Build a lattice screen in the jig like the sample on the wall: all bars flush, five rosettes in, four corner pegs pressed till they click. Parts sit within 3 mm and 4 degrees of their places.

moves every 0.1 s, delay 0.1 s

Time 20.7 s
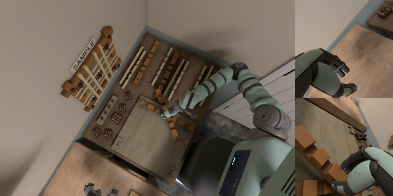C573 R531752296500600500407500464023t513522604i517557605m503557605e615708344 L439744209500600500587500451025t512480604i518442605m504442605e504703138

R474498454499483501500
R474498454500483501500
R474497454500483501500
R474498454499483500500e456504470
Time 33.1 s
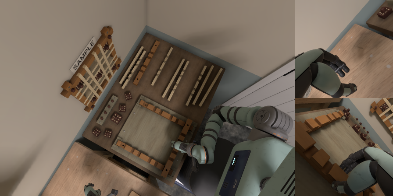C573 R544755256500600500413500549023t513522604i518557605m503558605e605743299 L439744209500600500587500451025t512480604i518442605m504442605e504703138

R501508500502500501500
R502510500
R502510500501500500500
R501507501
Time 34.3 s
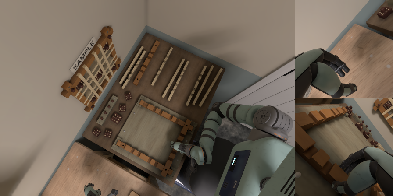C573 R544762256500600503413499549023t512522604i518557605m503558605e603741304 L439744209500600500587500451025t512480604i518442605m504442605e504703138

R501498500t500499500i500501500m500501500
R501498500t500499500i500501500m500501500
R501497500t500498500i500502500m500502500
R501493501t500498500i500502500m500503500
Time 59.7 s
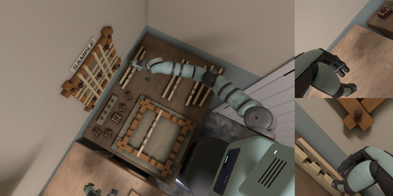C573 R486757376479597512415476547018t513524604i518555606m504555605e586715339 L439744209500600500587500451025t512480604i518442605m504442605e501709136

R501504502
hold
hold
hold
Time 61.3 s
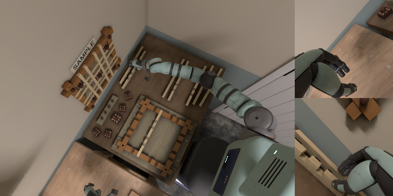C573 R485762378477597512416474547018t513524604i518555606m504555605e584716337 L439744209500600500587500451025t512480604i518442605m504442605e501709136

R501506499t500504501i500493500m499495500
R501501499t500505500m499495500
Rt500506500i500493500m500494500
Rt500503499i500497499m500499499
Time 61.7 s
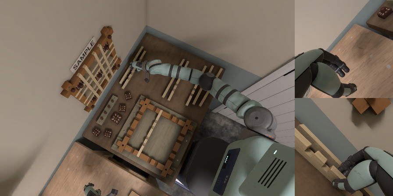C573 R484766378477596513416474547012t513526605i518550606m503551606e583718336 L439744209500600500587500451025t512480604i518442605m504442605e501709136

Rt500504499i500496498
hold
Ri500497499
hold
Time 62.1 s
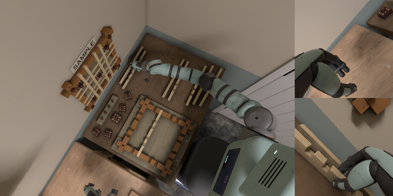C573 R485766378477596513416474547011t513526605i518549606m503550605e583718336 L439744209500600500587500451025t512480604i518442605m504442605e501709136

R502493500
R502487499
R502479495
R503474489
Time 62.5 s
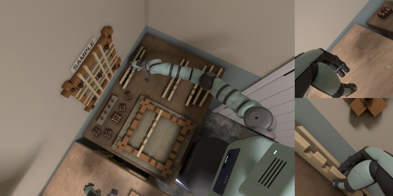C573 R485764378477596513416474547011t513526605i518549606m503551605e584717337 L439744209500600500587500451025t512480604i518442605m504442605e501709136

R506474475
R508478462
R509485453e513508502
R509492448
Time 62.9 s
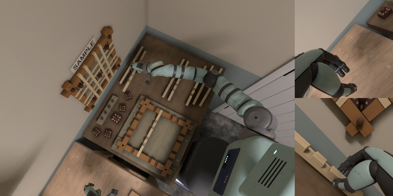C573 R486754367477596513416473547011t513526605i518549606m503551605e590718339 L439744209500600500587500451025t512480604i518442605m504442605e501709136

R510497447
R510499446
R510500445
R510499446
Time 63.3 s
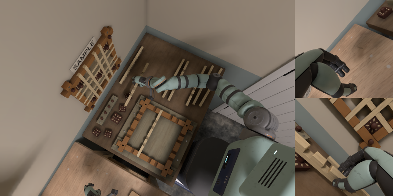C573 R490752344476596513416473547011t513526605i518549606m503551605e593725337 L439744209500600500587500451025t512480604i518442605m504442605e501709136

R510499446
R510500446
R510500446e490516478
R509499445e488515476
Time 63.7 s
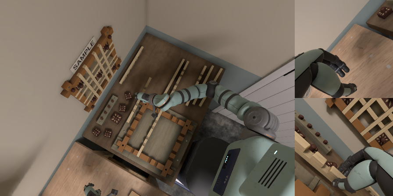C573 R493752321476596513416473547011t513526605i518549606m503551605e592734329 L439744209500600500587500451025t512480604i518442605m504442605e501709137

R509500446
R510501447
R510503449
R509505455e493512471
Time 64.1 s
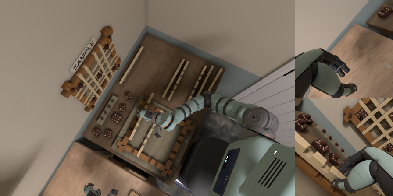C573 R497752297477596513416473547011t513526605i518549606m503551605e587741317 L439744209500600500587500451025t512480604i518442605m504442605e501709137

R507505469e495507481
R504505483
R502503493
hold
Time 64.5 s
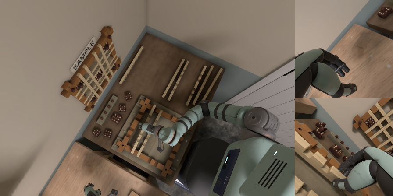C573 R499755283477596513416473547011t513526605i518549606m503551605e585745307 L439744209500600500587500451025t512480604i518442605m504442605e501709137

hold
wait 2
R502498501
R502498502
hold
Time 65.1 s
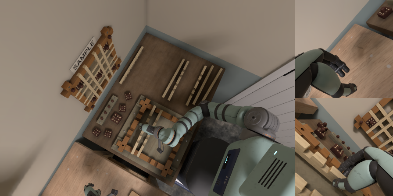C573 R499756282477596513416474547011t513526605i518549606m503551605e585746307 L439744209500600500587500451025t512480604i518442605m504442605e501709137

hold
hold
R501499501498501496500
R500499501495502493500
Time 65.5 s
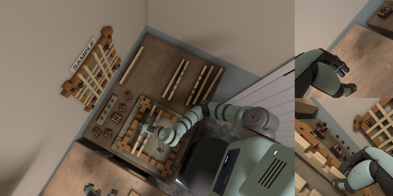C573 R499756282477596513416474547011t513526605i518549606m503551605e585746307 L439744209500600500587500451025t512480604i518442605m504442605e501709137

R499498501495503492500e489495495
R500498501496503492500e487492500
R500498501497502495500
hold
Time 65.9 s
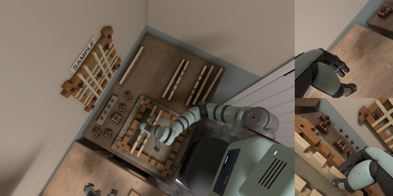C573 R499756282490599506416488552011t513526605i518549606m503551605e582744305 L439744209500600500587500451025t512480604i518442605m504442605e501709137

hold
hold
R502503500
R501509500
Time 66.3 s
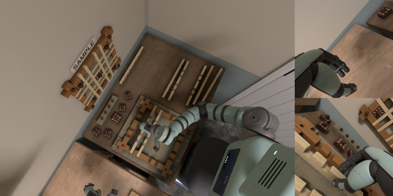C573 R499756282490599505416489553011t513526605i518549606m503551605e581744305 L439744209500600500587500451025t512480604i518442605m504442605e501709137

R501510501
R502509501
R502505501
hold
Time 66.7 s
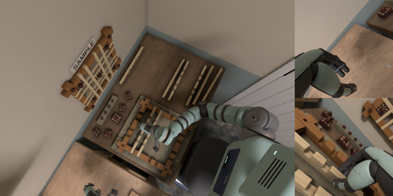C573 R499761282490599505416489553011t513526605i518549606m503551605e582745306 L439744209500600500587500451025t512480604i518442605m504442605e501709137

hold
R501501500t501507498i499496499
R501503500t502511497i499494498m500498500
R501502501t502513496i499492497m500496499
R501501501t501510497i500494498m500497499
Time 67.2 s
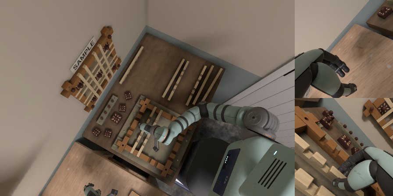C573 R499762282490599505416489553010t513527605i518549606m503551605e583745306 L439744209500600500587500451025t512480604i518442605m504442605e501709137

Rt500503499i500498499m500500499
R501498500t500499500i500501500m500501500
Rt500498500i500502500m500502500
R502496500t500498500i500502500m500503500
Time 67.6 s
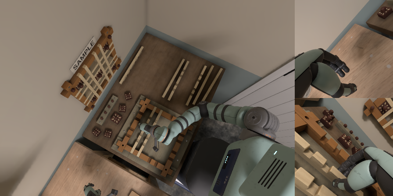C573 R499762282490599505416489553012t513525605i518550606m503551605e583745306 L439744209500600500587500451025t512480604i518442605m504442605e501709137

R502493500t500498500i500503500m500503500
R502489501t500497500i500504500m500504500e496497502
R505482505i500505500m500502500e498497503
R511478511t500499500e502500503
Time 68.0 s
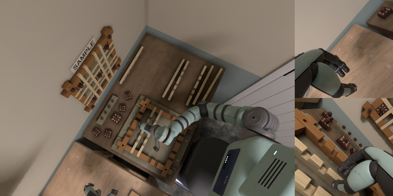C573 R499760282490599505416489553018t513523605i518553606m503554605e582744306 L439744209500600500587500451025t512480604i518442605m504442605e501709137

R521480520499500499500e512503508
R530485529499499498500e522505515
R536491535t500501499e531505521
R539496538500500498500e536504524
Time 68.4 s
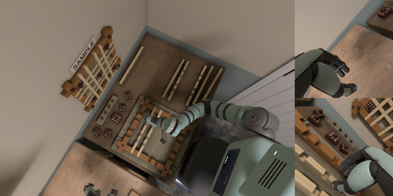C573 R509752292491600504415490552021t513522605i518556606m503555605e588746310 L439744209500600500587500451025t512480604i518442605m504442605e501709137

R539498539500500498500t500501500i500499500
R539499540500499498500
R539499539499499498500
R539499539499500498500
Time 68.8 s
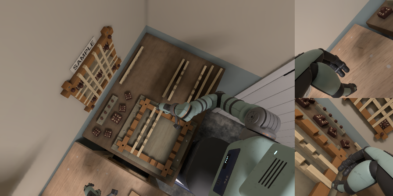C573 R524751307493600503414492551020t513523605i518556606m503555605e606746320 L439744209500600500587500451025t512480604i518442605m504442605e501709137

R539499539500500498500
R540499539500499498500
R540499538500499498500
R541499535499500498500
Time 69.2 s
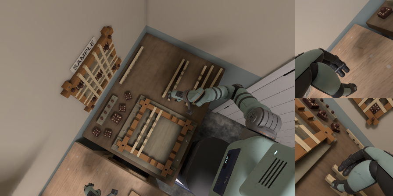C573 R544751326495600502413495550019t513523605i518555606m503555605e629741329 L439744209500600500587500451025t512480604i518442605m504442605e501709137

R543499532499500498500
R545500530
R545502528500500498500e549483488
R544506526500499498500e543488482
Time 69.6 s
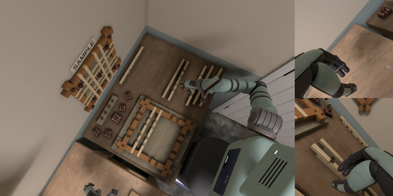C573 R563751339497600501413497549019t513523605i518555606m503555605e653732330 L439744209500600500587500451025t512480604i518442605m504442605e501709137

R540512524e536493478
R534517521500500498500e527498478
R523515513e516500484
R512510506
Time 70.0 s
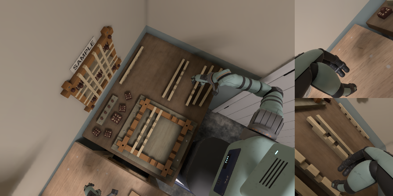C573 R580757349499600500412500548019t513523605i518555606m503555605e669728320 L440744209500600500587500451025t512480604i518442605m504442605e501709137

R505504502
hold
hold
hold
hold
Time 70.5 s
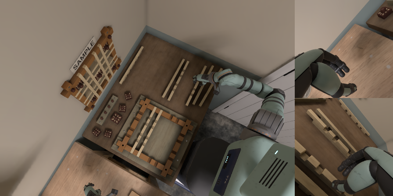C573 R582759350500600500413500549019t513523605i518555606m503555605e671728317 L439744209500600500587500451025t512480604i518442605m504442605e501709137

R500499499
R500499498
hold
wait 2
Re503490507
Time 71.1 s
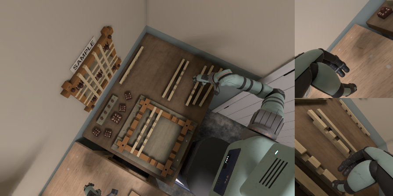C573 R581759350500600500413500549019t513523605i518555606m503555605e671728317 L439744209500600500587500451025t512480604i518442605m504442605e501709137

R500498500e509469519
Re509454526
Re506450526
Re501448525
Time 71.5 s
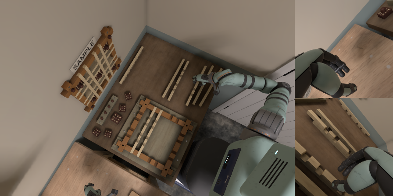C573 R581759350500600500413500549019t513523605i518555606m503555605e674717324 L439744209500600500587500451025t512480604i518442605m504442605e501709137

Re495449523
Re491451520
Re488453518
Re485460514
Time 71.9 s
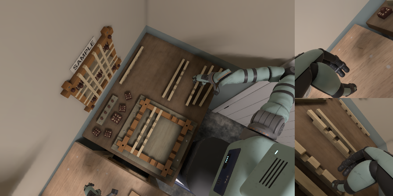C573 R581759350500600500413500549019t513523605i518555606m503555605e673694334 L439744209500600500587500451025t512480604i518442605m504442605e501709137

Re490476508
hold
hold
R501506499
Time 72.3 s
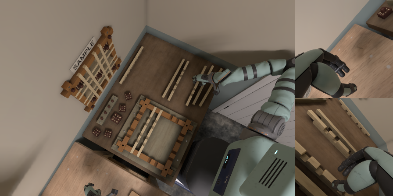C573 R581759350500600500413500549019t513523605i518555606m503555605e669683338 L439744209500600500587500451025t512480604i518442605m504442605e501709137

R500512499
R500513500
R500511500t500504500i500496500m501498501
R501506500t500506500i500494500m501495501
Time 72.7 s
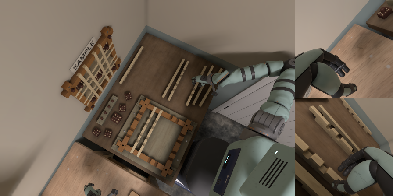C573 R581764350500600500413500549019t513523605i518555606m503555605e668688338 L439744209500600500587500451025t512480604i518442605m504442605e501709137

R501502499t500506500i500493500m500495500
Rt500506499i500493499m500494499
Rt500501499i500498499
Rt500504499i500497499m500499500
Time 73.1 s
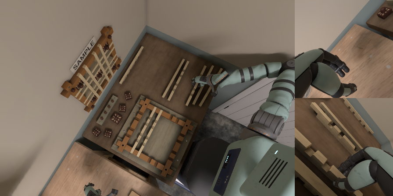C573 R581766350500600500413500549011t512527605i518550606m503551606e668690338 L439744209500600500587500451025t512480604i518442605m504442605e501709137

Rm500500499
hold
R501497500
R501491500
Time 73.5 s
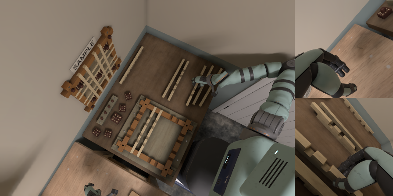C573 R581766350500600500413500549011t512527605i518550606m503551605e668690338 L439744209500600500587500451025t512480604i518442605m504442605e501709137

R500483499
R495477495
R487473490
R474475484
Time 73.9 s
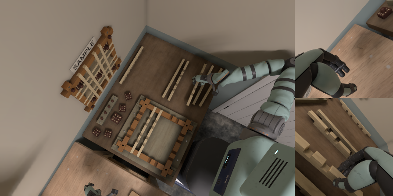C573 R579758349500600500413500549011t512527605i518550606m503551605e668684339 L440744209500600500587500451025t512480604i518442605m504442605e501709137

R463480478
R457488475
R455495473
R453497472
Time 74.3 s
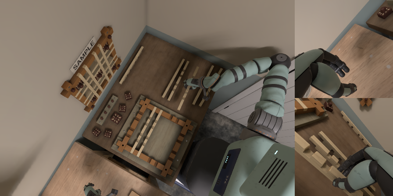C573 R565752341501600500413501549011t512527605i518550606m503551605e655689346 L439744209500600500587500451025t512480604i518442605m504442605e501709137

R453497472
R454497471
R455497470
R463497466t502504499
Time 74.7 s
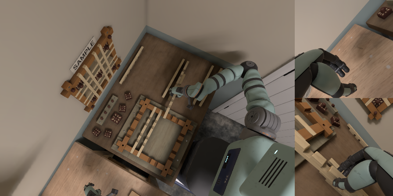C573 R544752329501600500413501549011t512527605i518550606m503551605e632711349 L439744210500600500587500451025t512480604i518442605m504442605e501709137

R473498462
R486498455
R497498449
R502498446
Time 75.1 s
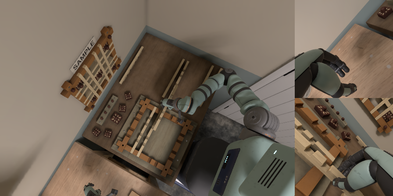C573 R530752309500600500413500549011t513527605i518550606m503551605e611722344 L439744209500600500587500451025t512480604i518442605m504442605e501709137

R502498445
R502499446
R502500447
R501501447
